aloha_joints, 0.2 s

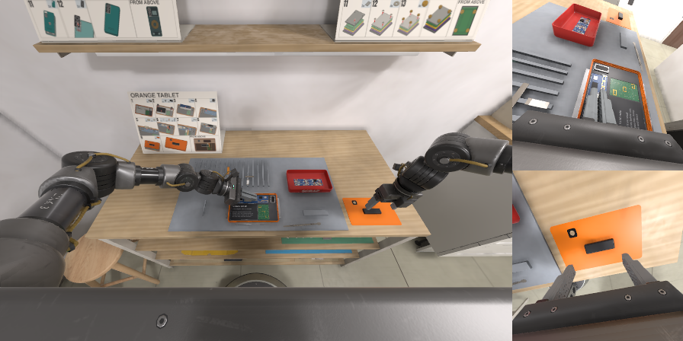R joints 98 66 -124 109 -64 -5 -50, 414 -471 80, 0 0 -100, 1 -100 0, 86. L joints 67 29 -112 91 -9 13 -122, 481 12 28, -1 -84 -54, -100 -2 4, 4. Torso joints 780. Base. Head 0 52. Camera 125 0 669, 61 0 -79, 0 -100 0
[1.174, 0.508, -1.957, 1.581, -0.155, 0.224, -2.121, 0.03, 1.704, 1.151, -2.163, 1.898, -1.111, -0.095, -0.869, 0.78, 0.780, 0.000, 0.000, 0.000, 0.000, 0.908]

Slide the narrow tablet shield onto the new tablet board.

[1.174, 0.502, -1.956, 1.573, -0.155, 0.228, -2.120, 0.06, 1.704, 1.150, -2.163, 1.897, -1.110, -0.095, -0.870, 0.78, 0.780, 0.000, 0.000, 0.000, 0.000, 0.908]
